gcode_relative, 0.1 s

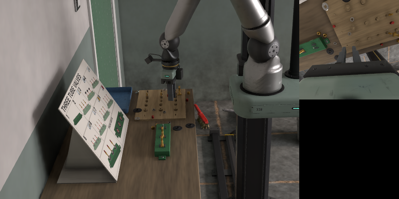R 44 -343 87, 0 0 -100, -97 24 0, 18. Base. Camera 1795 -294 893, -90 -7 -42, -5 100 -6

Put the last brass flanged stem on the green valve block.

G91 G1 X-22.0 Y4.1 Z0.3 A0.1 B0.1 C-4.9 S18.2
